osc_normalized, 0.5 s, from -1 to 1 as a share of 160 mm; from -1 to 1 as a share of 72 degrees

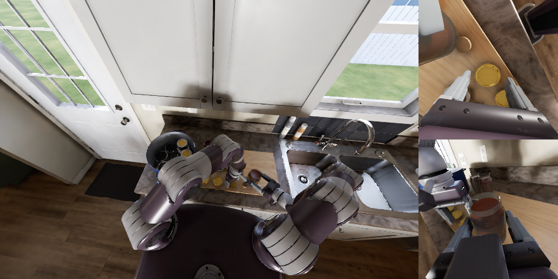R 384 -225 115, 68 69 -26, 71 -71 -1, 75. L 373 -92 57, 0 1 -100, -68 73 0, 76. Base. Camera 18 6 903, 62 8 -78, 12 -99 0

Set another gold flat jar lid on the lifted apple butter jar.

[0.000, 0.000, 0.000, 0.000, 0.000, 0.000, -0.06, 0.006, 0.004, -0.125, -0.005, 0.002, 0.000, -0.50, 0.000, 0.000, 0.000]
